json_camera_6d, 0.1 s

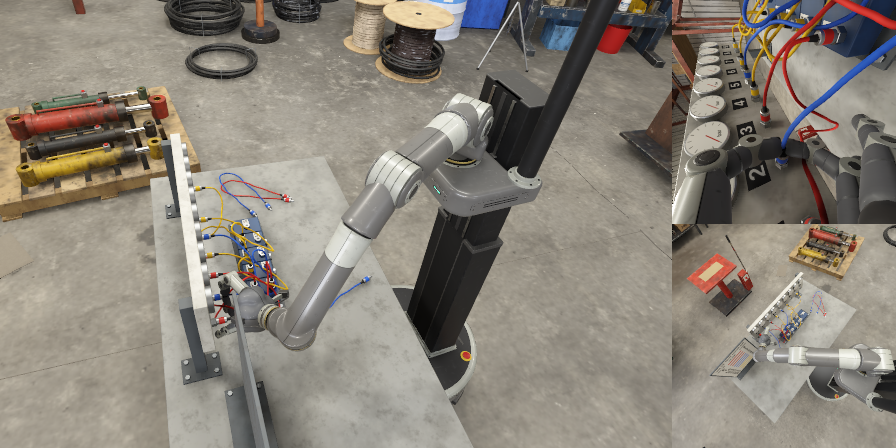R -295 185 1207, -75 -18 64, 6 94 34, 0, tips 0 -13 157, 30 97 176, 0 10 159, -30 106 172. Base. Camera 1989, 8 -72 -69
{"arm": {"position": [-0.295, 0.185, 1.207], "rotation": [0.664, -0.297, 0.686, 0.065, 0.937, 0.343], "gripper": 0.000, "thumb": [0.000, -0.013, 0.157], "index": [0.030, 0.097, 0.176], "middle": [0.000, 0.010, 0.159], "ring": [-0.030, 0.106, 0.172]}, "base": [0.000, 0.000, 0.000]}

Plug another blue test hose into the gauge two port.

{"arm": {"position": [-0.292, 0.187, 1.204], "rotation": [0.661, -0.299, 0.688, 0.066, 0.937, 0.344], "gripper": 0.000, "thumb": [0.000, 0.004, 0.146], "index": [0.030, 0.096, 0.176], "middle": [0.000, -0.018, 0.139], "ring": [-0.030, 0.107, 0.171]}, "base": [0.000, 0.000, 0.000]}
